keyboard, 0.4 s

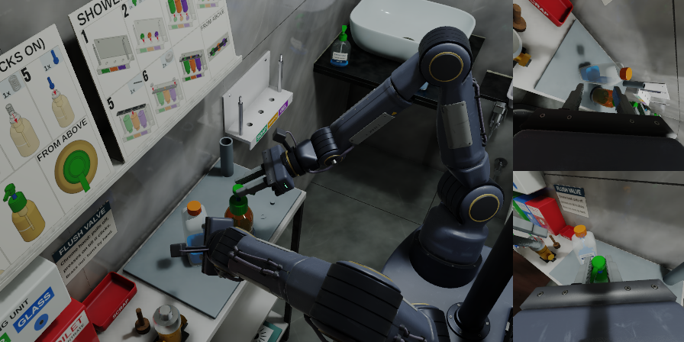R -24 897 854, -87 48 -10, -12 0 99, 26. L -97 903 695, -31 71 64, 6 -65 75, 55. Base. Camera 1098, 1 70 71, 100 -1 0

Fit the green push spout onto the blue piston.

R> f7 x26 L> d1
